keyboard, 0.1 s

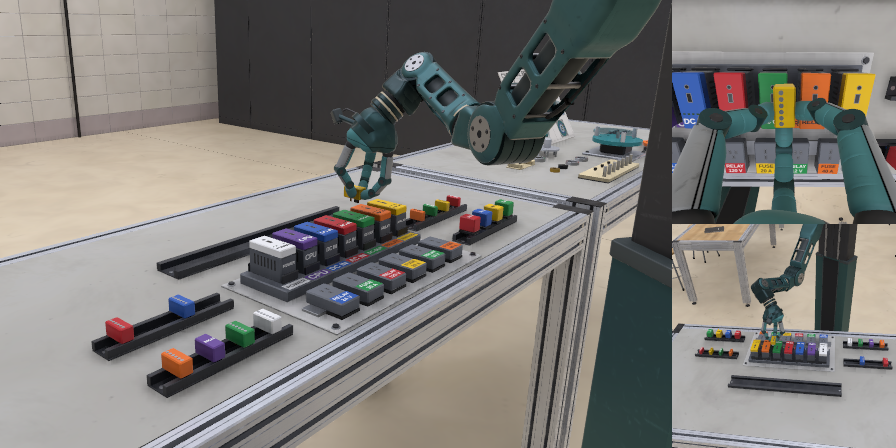R 53 317 1177, -17 98 14, 93 11 35, 13, tips 0 -17 151, 15 9 151, -9 5 149. Base. Camera 1245, 1 31 95, 100 -2 0

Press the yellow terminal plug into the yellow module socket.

> d15 w17 index 0 -1 0
